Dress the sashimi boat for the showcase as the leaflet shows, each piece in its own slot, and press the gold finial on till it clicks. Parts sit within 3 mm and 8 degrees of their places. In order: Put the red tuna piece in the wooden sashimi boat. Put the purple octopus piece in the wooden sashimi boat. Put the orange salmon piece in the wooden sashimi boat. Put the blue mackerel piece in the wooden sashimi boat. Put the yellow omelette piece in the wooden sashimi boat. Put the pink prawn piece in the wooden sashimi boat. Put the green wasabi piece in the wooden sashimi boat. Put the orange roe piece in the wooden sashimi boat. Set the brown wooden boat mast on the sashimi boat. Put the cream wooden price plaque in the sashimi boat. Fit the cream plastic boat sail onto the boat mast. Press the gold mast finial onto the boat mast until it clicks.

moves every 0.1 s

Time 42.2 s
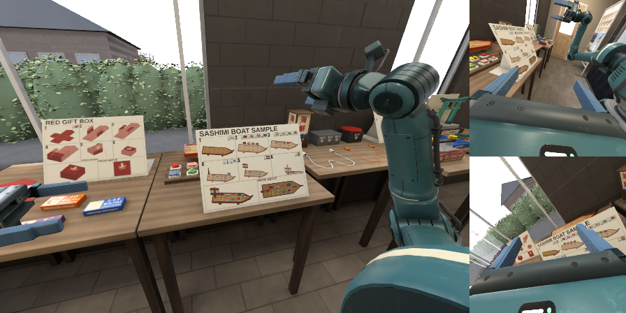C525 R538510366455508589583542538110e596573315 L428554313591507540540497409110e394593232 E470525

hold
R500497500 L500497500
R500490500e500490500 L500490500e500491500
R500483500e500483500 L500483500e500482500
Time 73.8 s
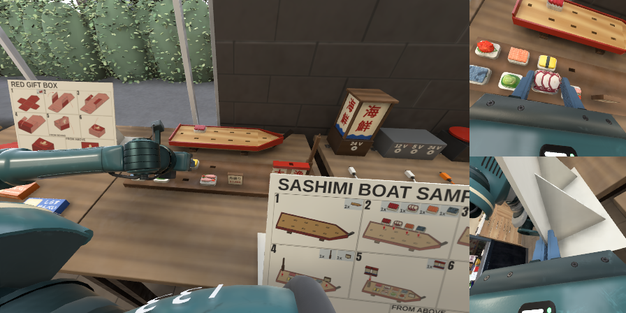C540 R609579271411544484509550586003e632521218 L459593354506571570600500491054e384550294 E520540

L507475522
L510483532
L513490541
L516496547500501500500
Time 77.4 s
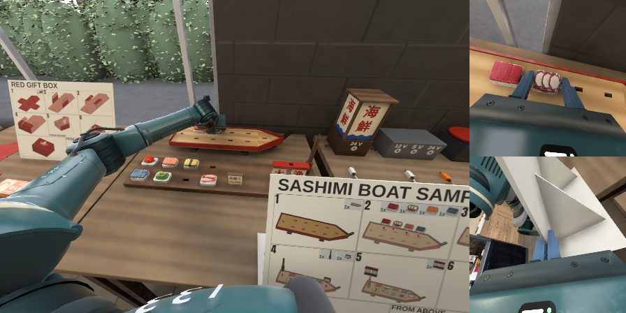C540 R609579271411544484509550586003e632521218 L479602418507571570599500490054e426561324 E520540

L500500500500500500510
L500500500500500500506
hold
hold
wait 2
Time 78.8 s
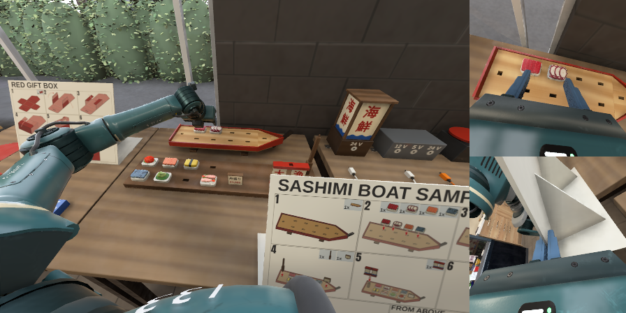C540 R609580271411544484509550586003e632521218 L469588406507571570600500491067e412556319 E520540

L466507462501500500500
L465508461
L467508461
L467507461500500500500
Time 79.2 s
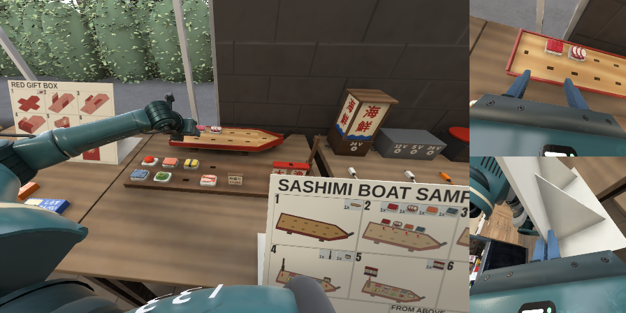C540 R609580271411544484509550586003e632521218 L455591389506570571600500491067e394554306 E520540

L467507462
L468508464500500500500
L474512470
L481516479
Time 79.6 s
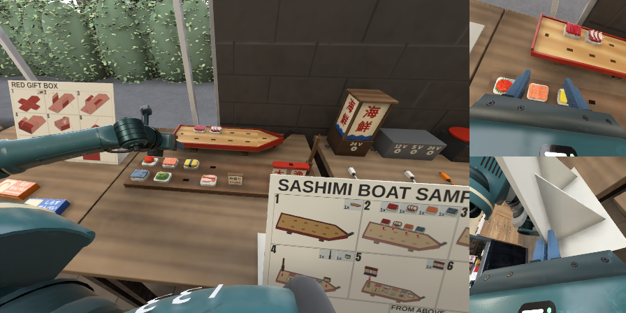C540 R609580271411544484509550586003e632521218 L442595374506569572600501491067e382547290 E520540

L490517488
L496515495500500500500
L499509498
hold
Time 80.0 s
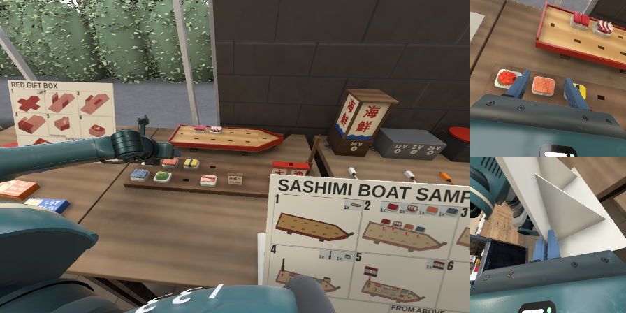C540 R609580271411544484509550586003e632521218 L441600372506569572600500491067e380546287 E520540

hold
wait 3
L499506500
L498512500
L499517500
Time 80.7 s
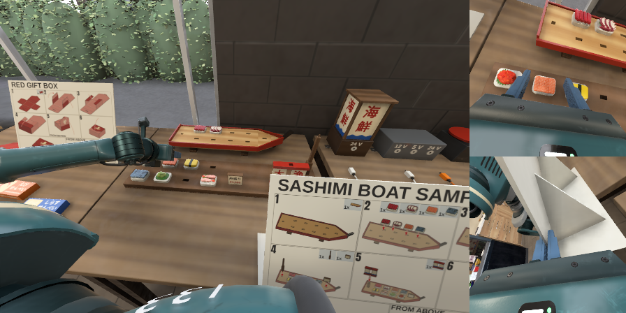C540 R609580271411544484509550586003e632521218 L440602372506569572600501491067e380547287 E520540

L500517500
L500515500
L500511500
L500506500
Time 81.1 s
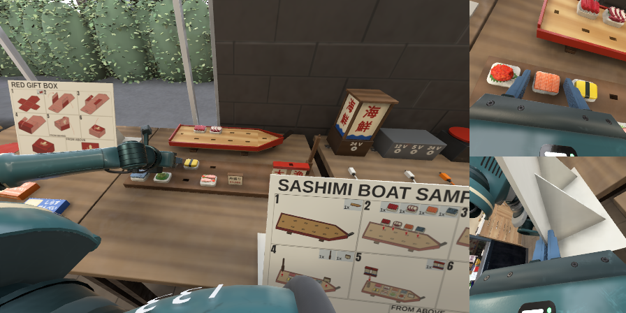C540 R609580271411544484509550586003e632521218 L440609372506569572600501491067e381548288 E520540

hold
L500500499500499500500
L500500499500499500474
L500500500
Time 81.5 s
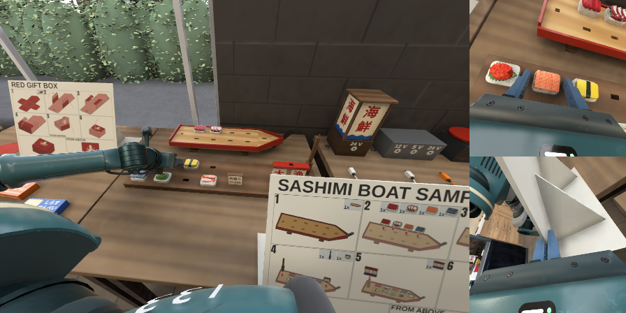C540 R609580271411544484509550586003e632521218 L440609372506569572600501491061e381549289 E520540

hold
hold
hold
hold
L500491500
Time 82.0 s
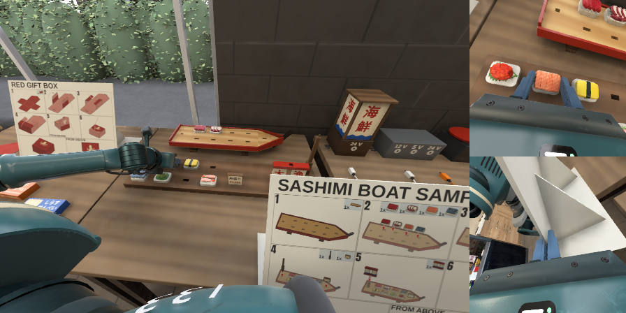C540 R609580271411544484509550586003e632521218 L440609372506569572600501491051e381549289 E520540

L500480500
L500471500
L501467501
L505465504
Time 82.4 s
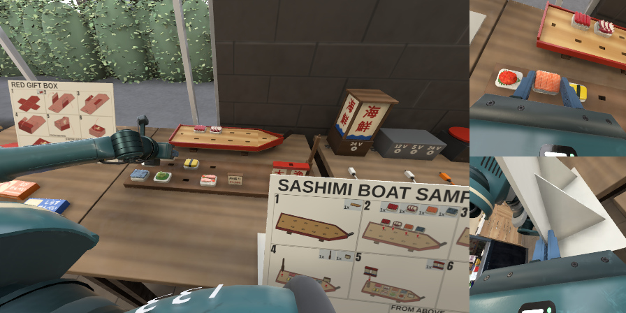C540 R609580271411544484509550586003e632521218 L440598372506569572600501491051e380546287 E520540

L510468508
L519476515
L528483522e519510531
L536491527e528514538
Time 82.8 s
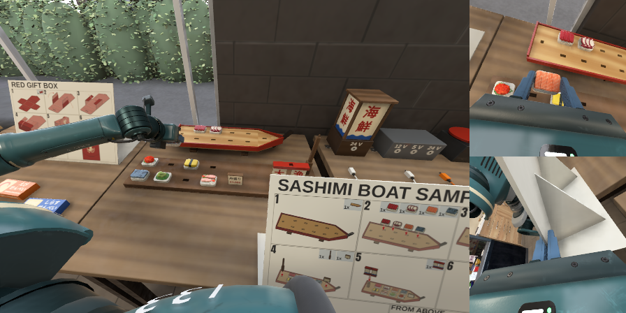C540 R609579271411544484509550586003e632521218 L448587379506570571600500491051e385548295 E520540

L541496531e534516540
L543501533500501500500
L543499534
L544499533
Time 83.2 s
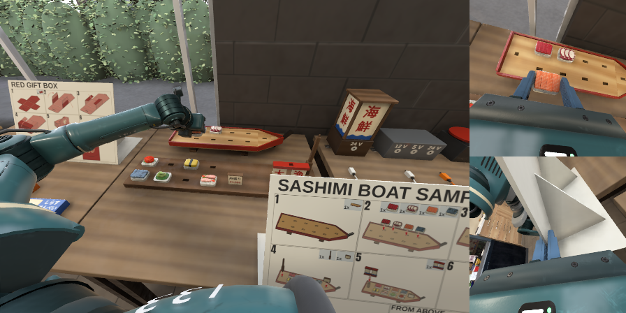C540 R609580271411544484509550586003e632521218 L466587392506570571600500491051e401555312 E520540

L543499532
L543499533
L542500533
L540500531
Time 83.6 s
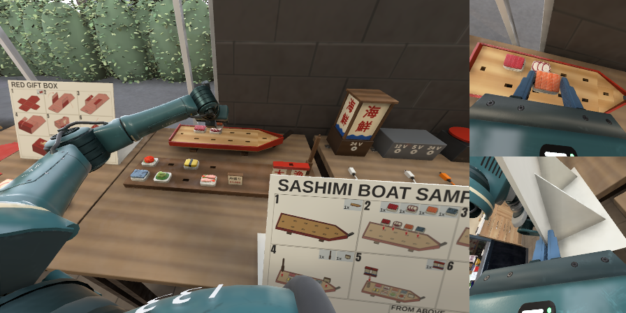C540 R609580271411544484509550586003e632521218 L485587407506570571600501491051e422557323 E520540

L535503526
L525511519
L516520513
L507521507
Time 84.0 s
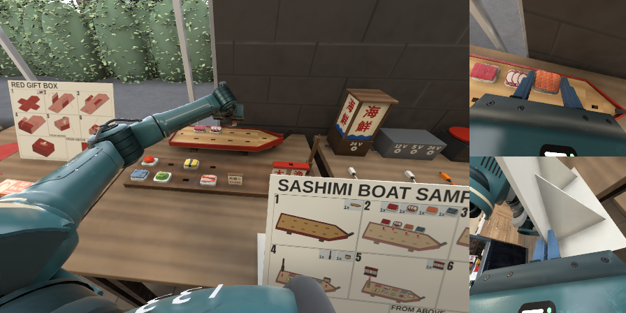C540 R609580271411544484509550586003e632521218 L496591416506570571600501491051e437558327 E520540

L502516503
L500509501
L500503500
hold
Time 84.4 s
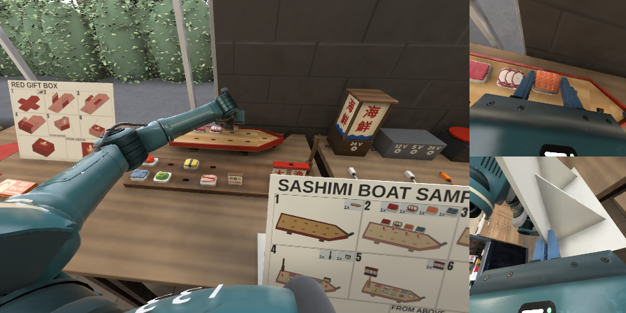C540 R609580271411544484509550586003e632521218 L497596416506569572600501491051e438560327 E520540

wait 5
L499500500
hold
hold
hold
L500501499
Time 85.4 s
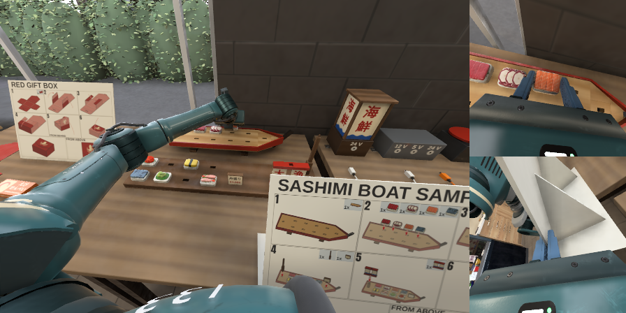C540 R609580271411544484509550586003e632521218 L497596416506569572600500491051e438560327 E520540

L500503499
L500505500
L500506500
L500505500
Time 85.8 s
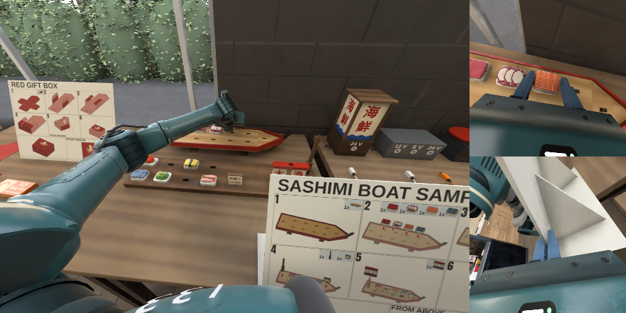C540 R609580271411544484509550586003e632521218 L497598416506569572600500491051e438561327 E520540

L500505500
L500505500
L500505500
L500505500
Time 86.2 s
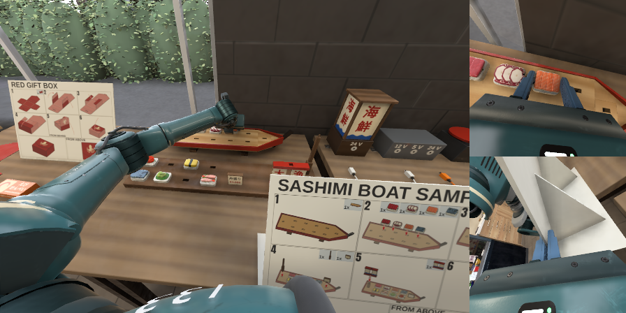C540 R609580271411544484509550586003e632521218 L497600416507569572600500490051e438562326 E520540

L500505500
L500504500
Le498497500
hold
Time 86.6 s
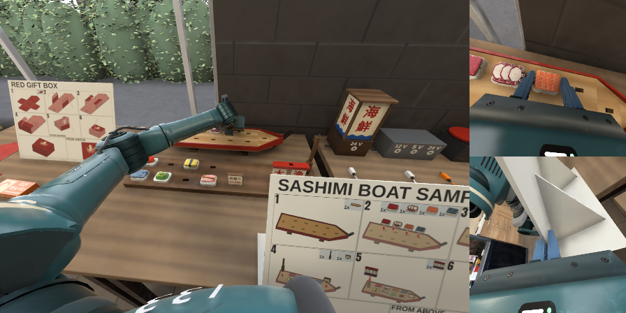C540 R609580271411544484509550586003e632521218 L497601416506569572600500491051e438562326 E520540

hold
hold
L500500500500501500510
L500500500500501500508
L500500500500500500500
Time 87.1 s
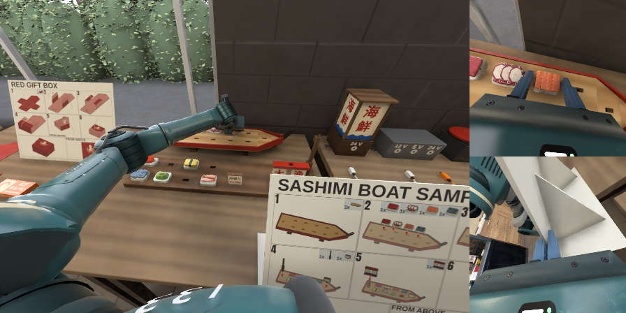C540 R609579271411544484509550586003e632521218 L497601416507569572599500490059e438562326 E520540

L500500500
hold
hold
L500490500
L499480500
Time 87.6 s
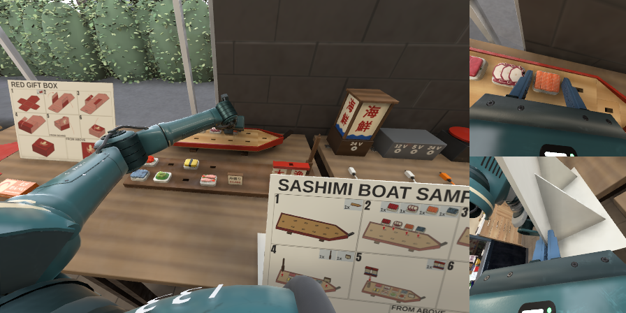C540 R609579271411544484509550586003e632521218 L497600416507569572599501490059e438561327 E520540

L497470498
L493467495500500500507
L482476486501500500500
L470489477502500500500
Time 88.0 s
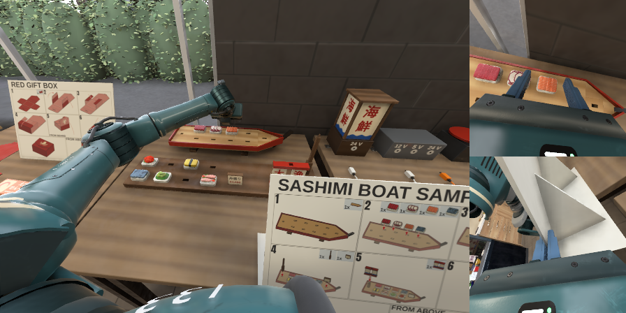C540 R609580271411544484509550586003e632521218 L493588413507569572599500490066e432557326 E520540

L461500472502500500500
L458503469502500499500
L456505467502499499500
L457505467503499500500
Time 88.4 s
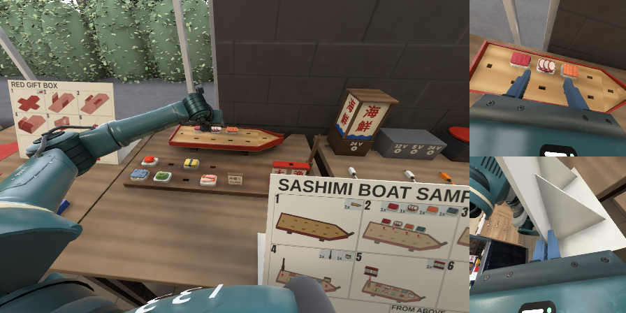C540 R609579271411544484509550586003e632521218 L476588400507566575600500490066e410558318 E520540

L456506467
L456505467502500500500
L457505468502500499500
L457505467502500500500
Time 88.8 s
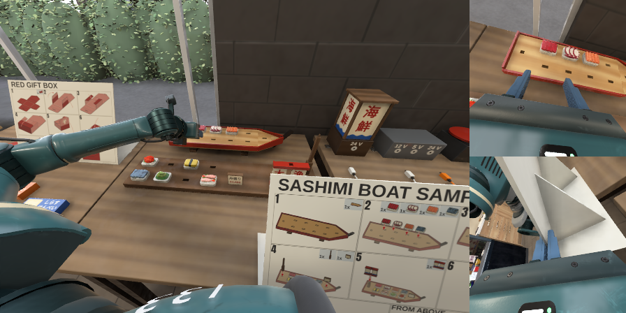C540 R609579271411544484509550586003e632521218 L457589386507563577600500491066e391554302 E520540

L457505468502500500500
L457505468502500500500
L457505467502500500500
L457505467502500499500
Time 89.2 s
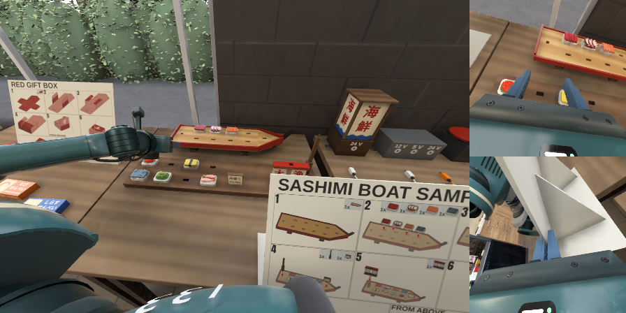C540 R609579271411544484509550586003e632521218 L439591372507560580600501491066e378543283 E520540

L457504468503500499500e486467451
L461505470
L470507477502499500500
L479509485e496499475
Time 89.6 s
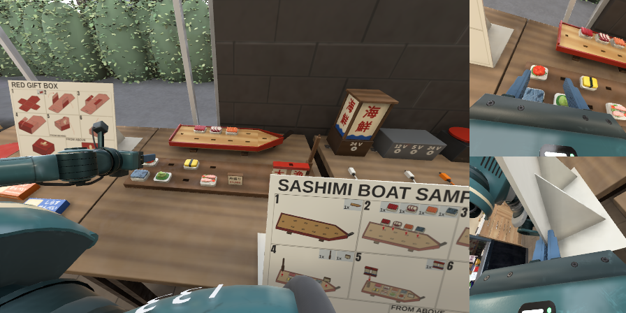C540 R609580271411544484509550586003e632521218 L423593359507557582600500491066e373531264 E520540

L485510490e496516478
L490512494e495524481
L495514497e497527489
L499510499e498517494
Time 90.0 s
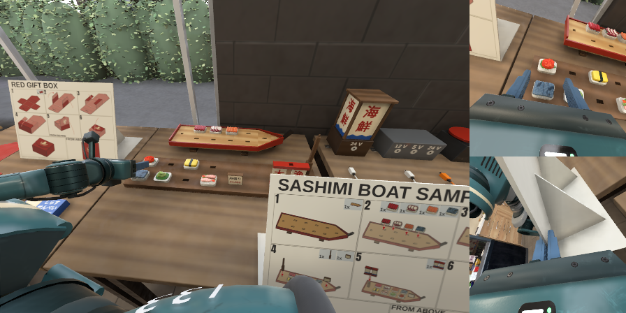C540 R609579271411544484509550586003e632521218 L418598356507557582600500491066e372539256 E520540

hold
hold
hold
hold
Re500500501 L499506499501500500500e500513496
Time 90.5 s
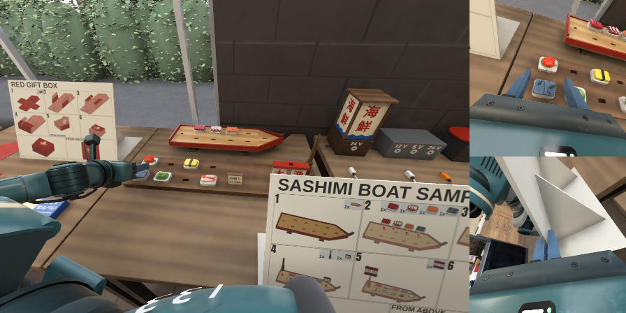C540 R609579271411544484509550586003e632521218 L418599356507557582600500491066e372541256 E520540

L499512498e501526491
L499515499e502533489
L500516500500500501500e504534491
L500515500e505530493
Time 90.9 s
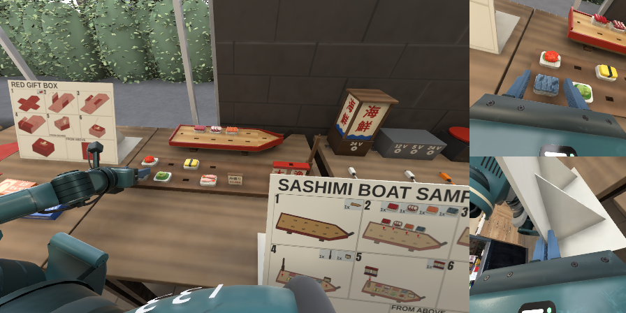C540 R609580271411544484509550586003e632521218 L418606355507556582600501492066e372554252 E520540

L500512500e504521495
L500506500e502510497
Le501503499
hold
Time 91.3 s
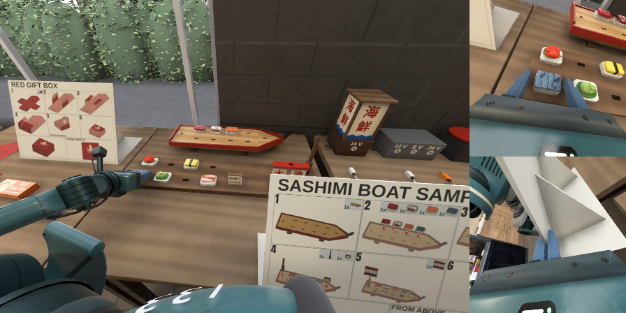C540 R609580271411544484509550586003e632521218 L418609355506556582600501491066e373559250 E520540

L500500500500500499474
hold
L500500500500500500500
hold
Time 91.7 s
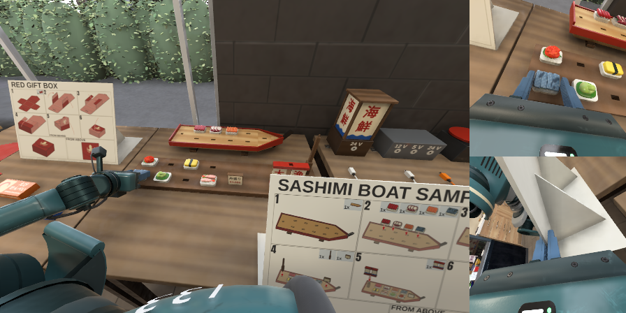C540 R609580271411544484509550586003e632521218 L418609355507556582600500491051e373559250 E520540

hold
hold
L500492500
L500482500
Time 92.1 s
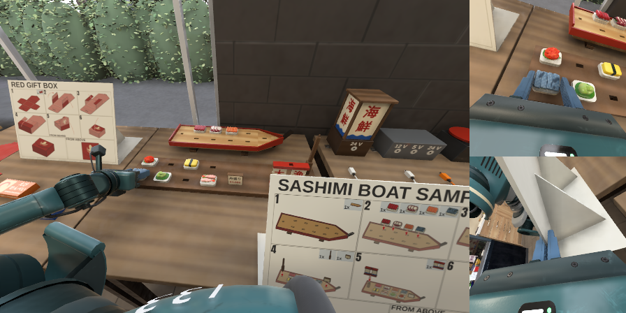C540 R609580271411544484509550586003e632521218 L418606355507556582600500492051e373559250 E520540

L500473499
L501468500
L505467503
L511469507
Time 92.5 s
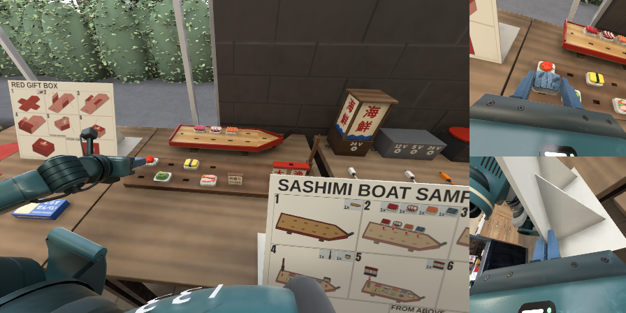C540 R609580271411544484509550586003e632521218 L420593356507556582600501491051e373555250 E520540

L519475511
L527482516
L536491522
L541497525
